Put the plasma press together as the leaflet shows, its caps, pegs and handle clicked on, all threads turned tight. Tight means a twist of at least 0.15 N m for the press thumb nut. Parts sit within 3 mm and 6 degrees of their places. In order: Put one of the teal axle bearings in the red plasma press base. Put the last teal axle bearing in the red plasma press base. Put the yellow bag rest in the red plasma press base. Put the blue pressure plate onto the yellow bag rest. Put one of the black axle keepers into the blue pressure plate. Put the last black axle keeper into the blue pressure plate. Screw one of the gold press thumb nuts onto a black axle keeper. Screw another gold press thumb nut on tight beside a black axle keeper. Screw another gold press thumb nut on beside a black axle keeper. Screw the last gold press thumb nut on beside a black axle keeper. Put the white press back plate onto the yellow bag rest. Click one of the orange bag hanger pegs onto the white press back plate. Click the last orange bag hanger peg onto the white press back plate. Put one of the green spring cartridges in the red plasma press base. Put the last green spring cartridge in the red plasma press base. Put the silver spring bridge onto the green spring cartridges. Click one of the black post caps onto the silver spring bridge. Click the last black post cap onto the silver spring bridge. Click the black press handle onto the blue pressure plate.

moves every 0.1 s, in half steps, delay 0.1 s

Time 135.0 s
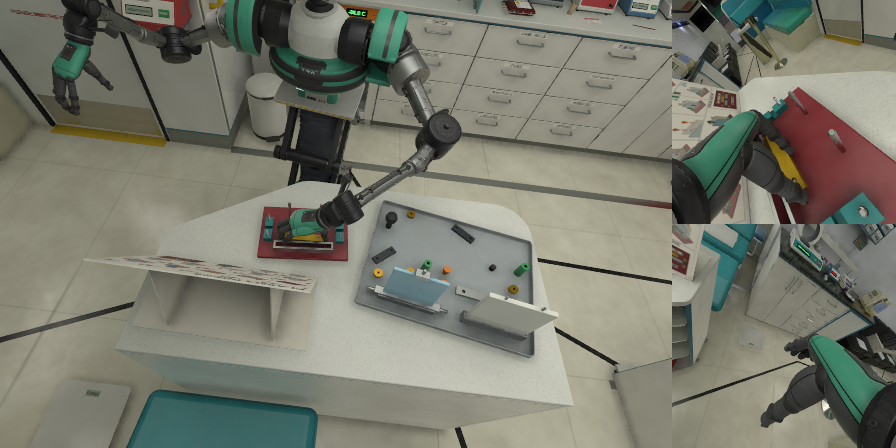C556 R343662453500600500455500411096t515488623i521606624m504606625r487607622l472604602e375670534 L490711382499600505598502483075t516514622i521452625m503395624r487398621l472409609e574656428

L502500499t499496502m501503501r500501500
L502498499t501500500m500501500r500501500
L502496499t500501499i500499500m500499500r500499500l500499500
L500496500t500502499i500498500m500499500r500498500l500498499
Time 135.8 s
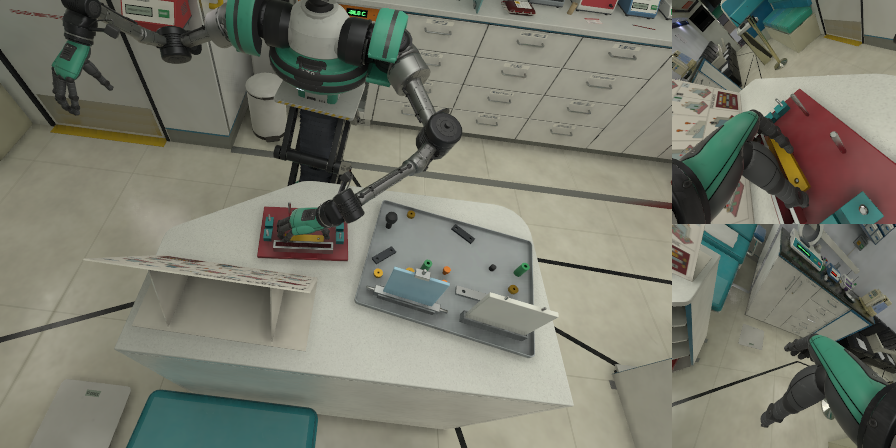C556 R343662453500600500455500411096t515488623i521606624m504606625r487607622l472604602e375670534 L490708381499600505598502483081t516517620i521449625m503392624r487394621l473408608e575655428

L500486500t500516489i500473501m501487491r500487492l499483491
R500500500 Lt497510492i500472500m501491494r500492495
Lt500503497i500476499m500497498r500497498
Li500480499m500502501r500501501
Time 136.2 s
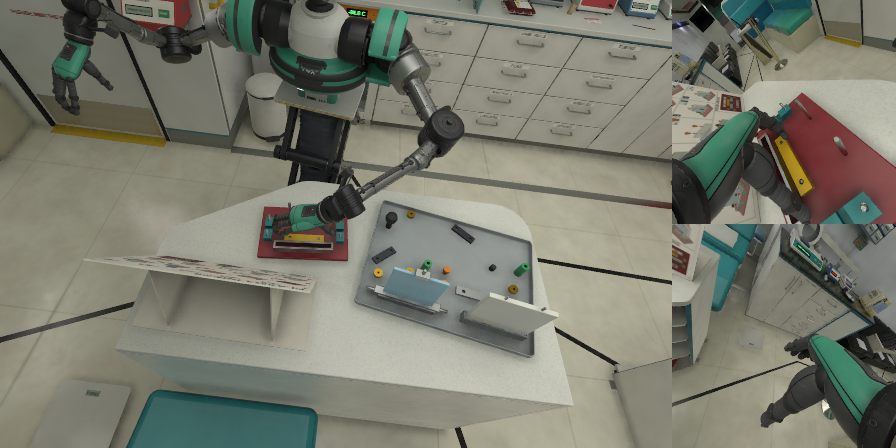C556 R343662453500600500455500411096t515488623i521606624m504606625r487607622l472604602e375670534 L490705381499600505598502483096t516530612i521422626m504379616r487382615l472395602e575653427

Lt501498502i500488499m500503502r500502502l500497498
Lt500496504m500503503r500504502
Lt500492506i501496499m501505504r500519503l500506503
Lt500487508i502497499m502509506r501561491l503539509
